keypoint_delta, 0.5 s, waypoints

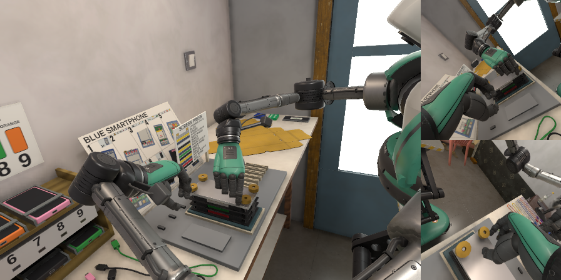R 36 387 540, 0 100 -1, -6 -1 -100, 17, tips 14 23 125, 15 68 125, 6 43 74, -10 40 66, -22 40 59. L -98 328 462, 16 94 31, -46 35 -82, 17, tips 15 -31 125, 23 -63 125, 6 -63 125, -10 -41 66, -21 -39 59. Base. Camera 494, -3 38 92, 100 9 0

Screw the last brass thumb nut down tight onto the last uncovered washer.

R527499470499501505499501496t500501500i500501501m500500500r500500500l500500500 L501500500497501496502498503t500500500i500500500m500501500r500501499l500500500 B500500500
